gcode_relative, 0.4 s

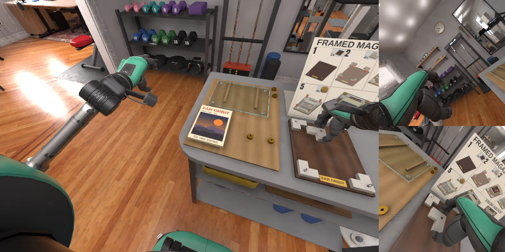R 574 -267 874, -1 0 -100, 100 0 -1, 46, tips 15 15 124, 24 76 125, 6 76 125, -9 41 57, -21 41 52. L 524 319 1013, 66 13 -74, -74 -3 -67, 57, tips 15 -11 124, 24 -83 125, 6 -83 126, -10 -40 66, -22 -39 60. Base. Head 19 42. Camera 131 28 1295, 61 25 -75, 33 -94 -4

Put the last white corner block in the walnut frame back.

T1 G91 G1 X49.5 Y-71.6 Z-0.1 A-0.3 B0.2 C0.7 S31.4
T1 M100 (ring) -0.3 1.2 -0.5
T1 M100 (little) -0.5 1.3 -1.2
